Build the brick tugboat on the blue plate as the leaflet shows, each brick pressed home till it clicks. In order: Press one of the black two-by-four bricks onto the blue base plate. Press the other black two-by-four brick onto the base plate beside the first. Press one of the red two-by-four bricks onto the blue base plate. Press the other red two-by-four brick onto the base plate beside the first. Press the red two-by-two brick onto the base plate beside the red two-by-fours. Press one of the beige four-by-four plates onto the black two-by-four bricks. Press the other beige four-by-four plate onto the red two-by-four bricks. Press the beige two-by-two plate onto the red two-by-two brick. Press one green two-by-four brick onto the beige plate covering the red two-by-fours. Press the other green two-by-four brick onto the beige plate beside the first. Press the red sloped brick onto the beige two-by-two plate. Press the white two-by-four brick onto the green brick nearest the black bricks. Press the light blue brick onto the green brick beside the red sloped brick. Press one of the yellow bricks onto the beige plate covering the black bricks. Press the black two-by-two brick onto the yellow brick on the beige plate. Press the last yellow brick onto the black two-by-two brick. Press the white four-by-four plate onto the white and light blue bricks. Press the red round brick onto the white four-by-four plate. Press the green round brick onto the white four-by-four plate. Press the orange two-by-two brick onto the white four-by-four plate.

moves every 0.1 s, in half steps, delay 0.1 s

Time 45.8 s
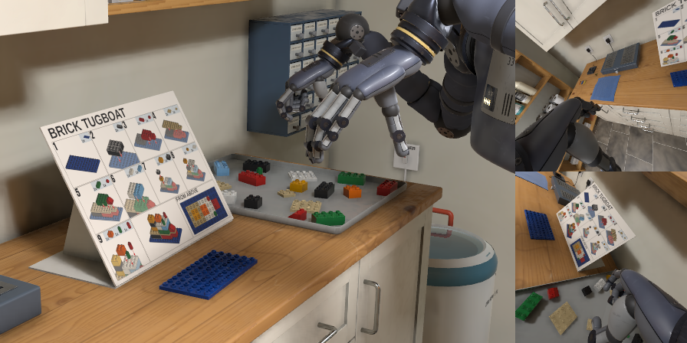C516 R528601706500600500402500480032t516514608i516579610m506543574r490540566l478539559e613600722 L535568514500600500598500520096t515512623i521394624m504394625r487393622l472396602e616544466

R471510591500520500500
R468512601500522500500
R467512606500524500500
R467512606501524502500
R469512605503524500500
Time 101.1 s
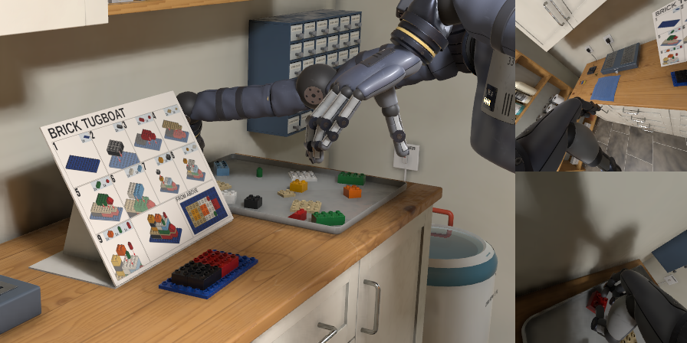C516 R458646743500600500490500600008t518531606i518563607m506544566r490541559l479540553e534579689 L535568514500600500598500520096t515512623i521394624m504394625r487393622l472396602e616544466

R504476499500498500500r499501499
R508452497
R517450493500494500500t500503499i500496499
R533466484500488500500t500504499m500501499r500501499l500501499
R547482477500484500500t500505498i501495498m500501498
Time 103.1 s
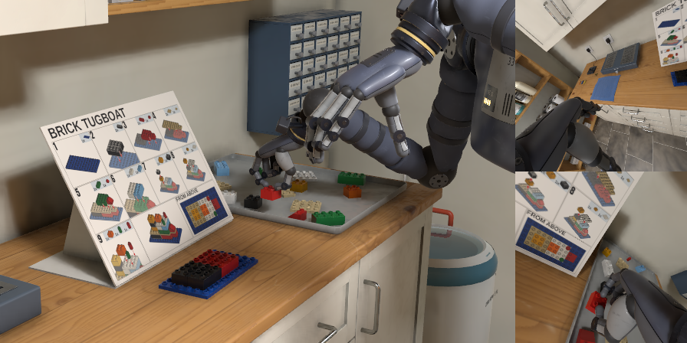C516 R512634683500600500420500560008t518531607i519563608m506545563r490543556l478542551e599622696 L535568514500600500598500520096t515512623i521394624m504394625r487393622l472396602e616544466

R492500391500482500500
R482500391499484498500
R473500392497486500500
R465498395498488501500
R460500398500490500500
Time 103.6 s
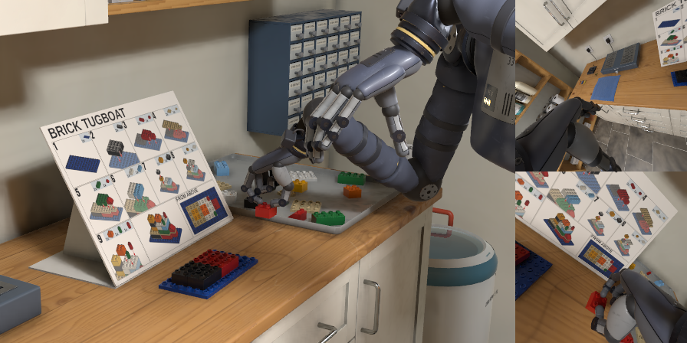C516 R508634654500600500412500547008t518531607i519563608m506545563r490543556l478542551e589626684 L535568514500600500598500520096t515512623i521394624m504394625r487393622l472396602e616544466

R454500400499492498500r500500499
R448500402497494500500t501507497i500493496e438492433
R446500406498496501500
R453508423500496500500t501508496
R465516444t501509496i501492496
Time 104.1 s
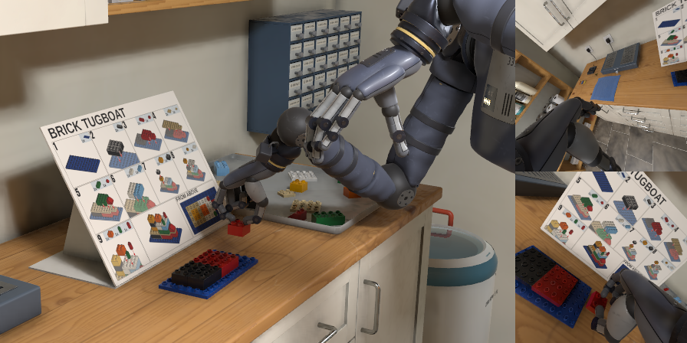C516 R494635627501600500409500542008t518531607i518563608m506545563r490543556l478542551e572625665 L535568514500600500598500520096t515512623i521394624m504394625r487393622l472396602e616544466

R481514469
R493506490
hold
hold
hold
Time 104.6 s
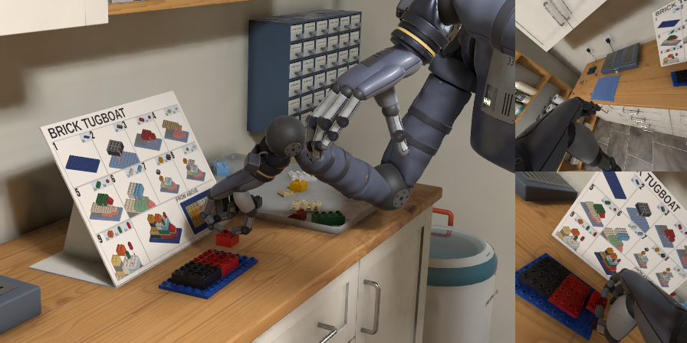C516 R491637621501600500409501541008t518531607i518563608m506545563r490543556l478542551e568623659 L535568514500600500598500520096t515512623i521394624m504394625r487393622l472396602e616544466

R500500500e487492526
Re466478556
Re452466568
R498500501498500501500e451460566
Re452454561
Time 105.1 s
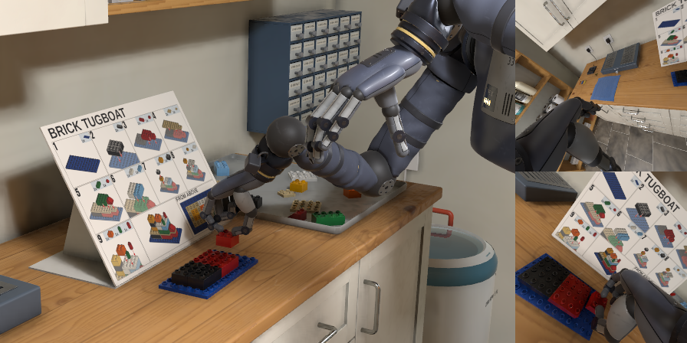C516 R491637621500600500409500541008t518531607i518563608m506545563r490543556l478542551e562619668 L535568514500600500598500520096t515512623i521394624m504394625r487393622l472396602e616544466

Re452450553
Re453446548
Re454442542
Re455438537
Re457436530
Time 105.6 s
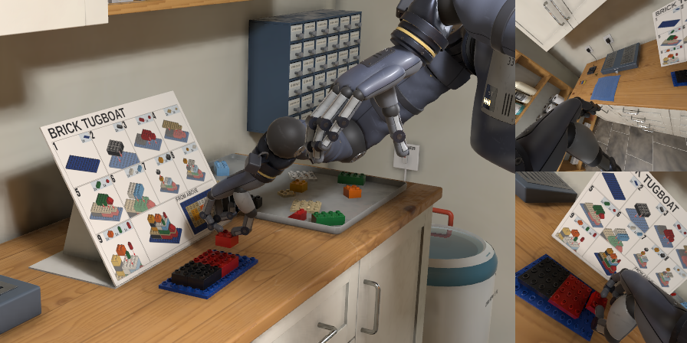C516 R490637621499600500409500541008t518531607i518563608m506545563r490543556l478542551e547602684 L535568514500600500598500520096t515512623i521394624m504394625r487393622l472396602e616544466

Re460436523
Re462434519
Re468440513
R501498502
hold
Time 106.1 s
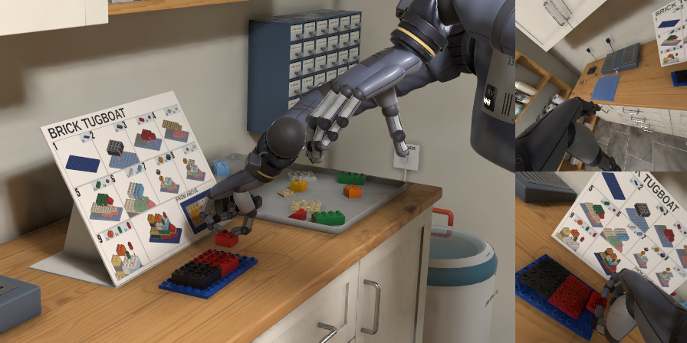C516 R490637621500600500409500541008t518531607i518563608m506545563r490543556l478542551e539588688 L535568514500600500598500520096t515512623i521394624m504394625r487393622l472396602e616544466

hold
hold
R503508500
R503518500
R500528500
R499532498
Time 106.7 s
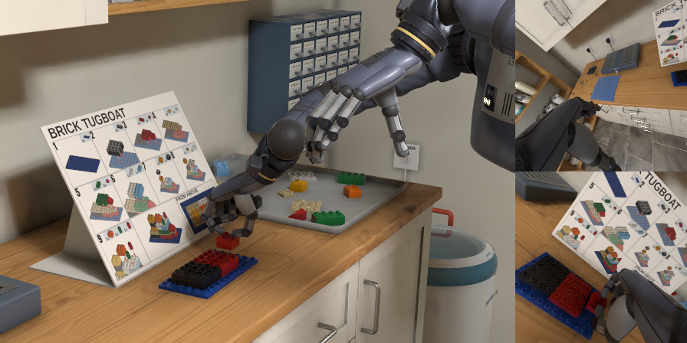C516 R491640622500600500409500541008t518531607i518563608m506545563r490543556l478542551e539589689 L535568514500600500598500520096t515512623i521394624m504394625r487393622l472396602e616544466

R500526497e499504496
R502516499
R500506500
hold
hold
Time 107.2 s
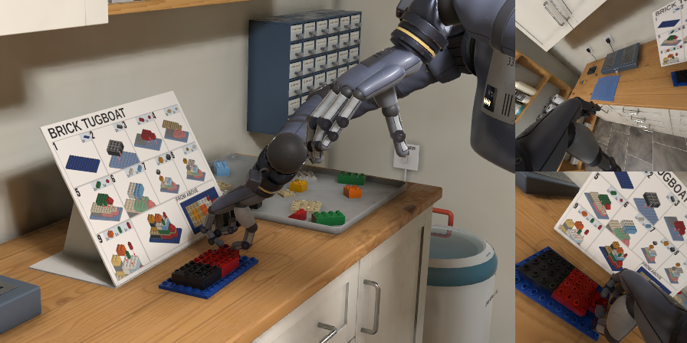C516 R491644621500600499409500541008t518531607i518563608m506545563r490543556l478542551e539589688 L535568514500600500598500520096t515512623i521394624m504394625r487393622l472396602e616544466

hold
R501516502t501505498i501496498
R501526502t500501500i500499500
R502532503t500499500i500501500
R502534503
